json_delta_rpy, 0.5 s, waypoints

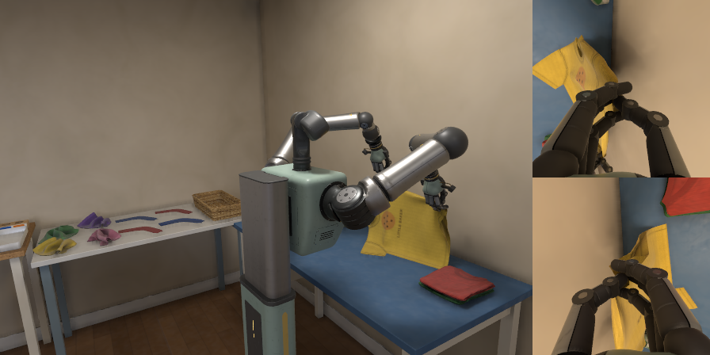R 667 -142 1108, 47 -1 -88, -88 3 -47, 0, tips 0 0 141, 23 -4 141, 0 15 149, -23 -3 142. L 686 162 1203, 47 0 -88, 88 -3 47, 0, tips 0 -2 140, 23 5 141, 0 -16 149, -23 5 141. Base. Camera -672 -986 1559, 50 84 -21, 86 -51 -5

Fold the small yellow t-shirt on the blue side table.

{"right": {"position": {"x": 12.0, "y": 2.0, "z": 67.4}, "rotation": {"roll": 0.2, "pitch": -7.2, "yaw": 0.0}, "thumb": {"thumb_x": 0.0, "thumb_y": 13.1, "thumb_z": -8.1}, "index": {"index_x": 0.0, "index_y": 0.2, "index_z": 0.3}, "middle": {"middle_x": 0.0, "middle_y": -20.4, "middle_z": -7.9}, "ring": {"ring_x": 0.0, "ring_y": -0.5, "ring_z": -1.1}}, "left": {"position": {"x": 4.3, "y": 2.4, "z": 68.8}, "rotation": {"roll": 0.1, "pitch": -7.1, "yaw": -0.1}, "thumb": {"thumb_x": 0.0, "thumb_y": -11.8, "thumb_z": -7.2}, "index": {"index_x": 0.0, "index_y": 0.1, "index_z": 0.0}, "middle": {"middle_x": 0.0, "middle_y": 21.3, "middle_z": -8.5}, "ring": {"ring_x": 0.0, "ring_y": -0.8, "ring_z": 0.3}}, "base": {"forward": -0.3, "left": 0.3, "turn_left": 0.0}}
